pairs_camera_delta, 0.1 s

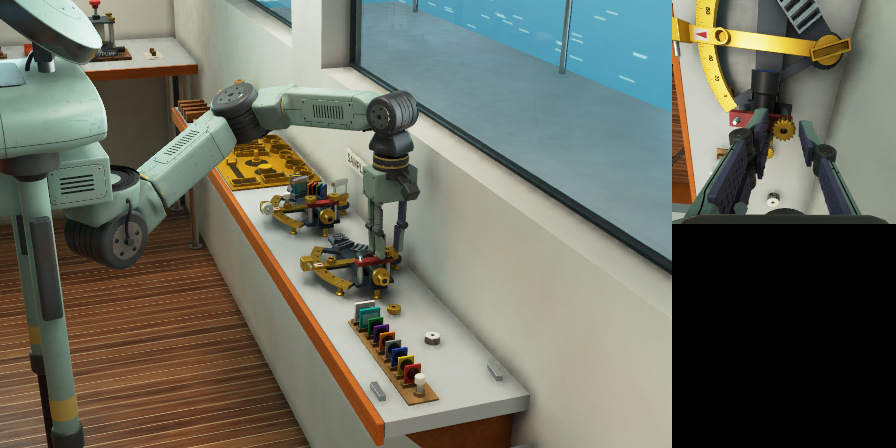R 94 35 1685, -1 92 39, 90 -16 40, 31. Base. Camera 776, 1 -92 -38

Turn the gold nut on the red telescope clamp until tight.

rotation rx=+0.2 ry=-25.8 rz=-10.8 | base forward=+0 left=+0 turn_left=+0.0
